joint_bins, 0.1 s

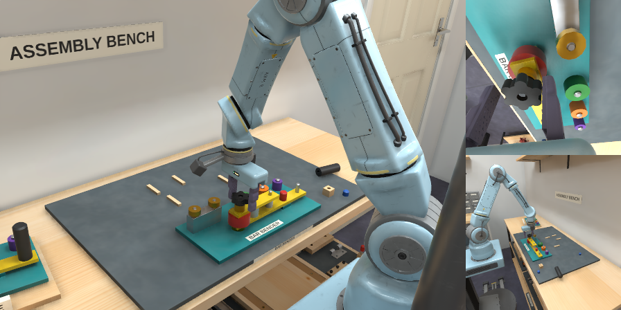R joints -21 26 -24 129 14 34 62, 441 11 102, 0 1 -100, 100 -3 0, 52. Torso joints 497. Base. Camera -161 614 622, 64 -63 -44, -68 -73 5

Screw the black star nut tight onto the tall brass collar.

134 126 139 129 119 125 101 185 128 128 128 128
